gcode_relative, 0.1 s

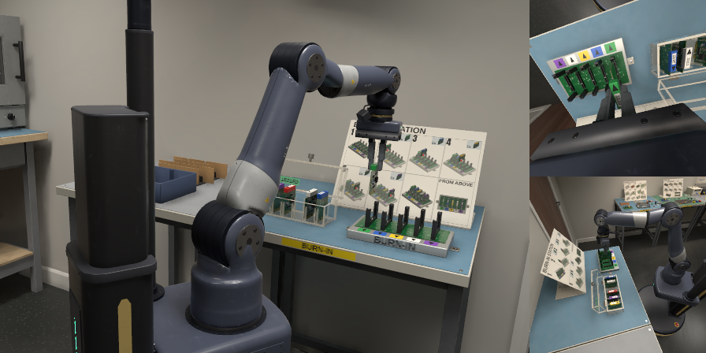R 562 114 185, 0 0 -100, -52 85 0, 13. Base. Camera -360 -769 431, 53 82 -23, 84 -54 4

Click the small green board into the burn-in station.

G91 G1 X0.5 Y-0.5 Z-5.5 A0.0 B0.1 C-0.3 S0.0
